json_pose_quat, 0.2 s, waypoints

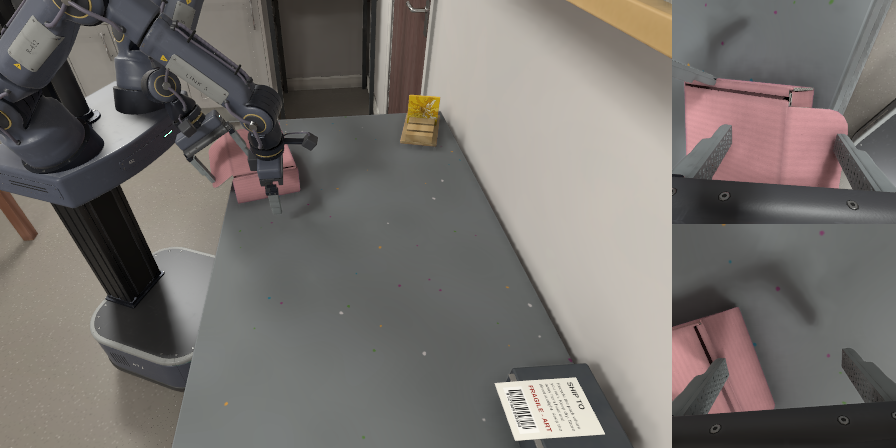R 530 -32 68, -9 22 -97, 40 -89 -23, 110. L 389 2 82, 44 15 -88, -72 -53 -45, 99. Base. Camera 929 -697 629, -27 70 -66, 94 34 -3
{"right": {"position": [0.530, -0.032, 0.068], "rotation": [0.116, -0.971, -0.207, 0.021], "gripper": 0.110}, "left": {"position": [0.389, 0.002, 0.082], "rotation": [0.174, -0.858, 0.454, -0.167], "gripper": 0.099}, "base": [0.000, 0.000, 0.000]}

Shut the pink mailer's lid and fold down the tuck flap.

{"right": {"position": [0.528, -0.035, 0.049], "rotation": [0.077, -0.976, -0.205, 0.016]}, "left": {"position": [0.385, 0.000, 0.065], "rotation": [0.185, -0.855, 0.453, -0.173], "gripper": 0.100}}
